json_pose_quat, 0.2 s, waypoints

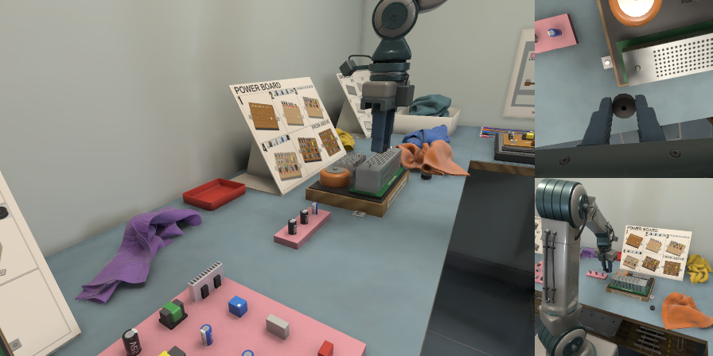R 471 55 952, 1 0 -100, -12 -99 0, 25. Base. Camera 309 660 1105, 56 -76 -35, -81 -58 -4
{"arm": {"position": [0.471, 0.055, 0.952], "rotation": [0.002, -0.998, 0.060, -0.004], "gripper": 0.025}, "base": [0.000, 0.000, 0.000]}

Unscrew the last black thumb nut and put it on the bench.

{"arm": {"position": [0.425, 0.102, 0.933], "rotation": [0.002, -0.907, 0.421, -0.001], "gripper": 0.016}}
